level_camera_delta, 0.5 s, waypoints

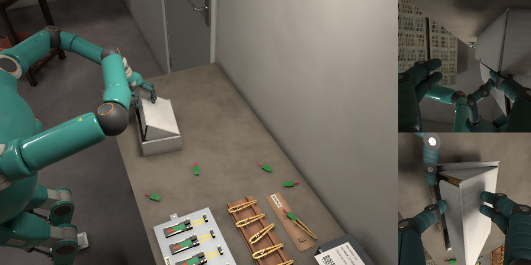R -217 858 986, 36 93 8, 90 -37 23, 48, tips 0 -35 145, 12 31 146, -12 31 146. L -310 906 1004, 24 25 -94, 97 -1 24, 74, tips 0 48 145, 12 -43 147, -12 -43 147. Base. Camera 986, -1 72 69, 100 1 0

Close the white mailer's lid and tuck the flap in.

R492521498503501487497t500501500i500499500m500499500 L501505500500500501482t500491500i500500500m500500500 B500500500
